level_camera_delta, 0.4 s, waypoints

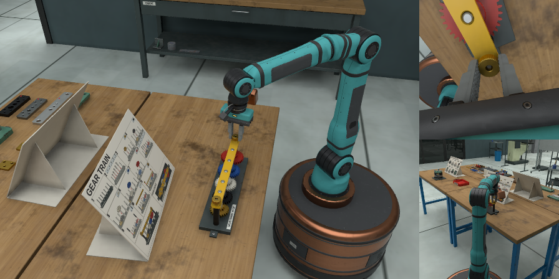R 98 838 1139, 0 100 0, -92 0 40, 26. Base. Camera 1818, 0 60 80, 100 0 0

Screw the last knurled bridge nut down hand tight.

R500500500500501500512 B500500500
